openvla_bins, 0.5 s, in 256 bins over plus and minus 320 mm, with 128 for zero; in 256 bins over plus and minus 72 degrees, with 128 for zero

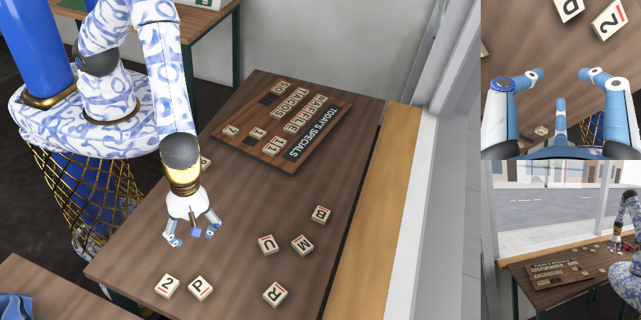R -111 161 856, 0 72 70, -97 -16 16, 63, tips 0 -39 147, 34 20 147, -34 20 147. Base. Camera 777, 0 -72 -69

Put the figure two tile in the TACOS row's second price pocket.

113 156 105 129 146 146 112 128 128 128 128 128 128 128 128 128 128 128 128
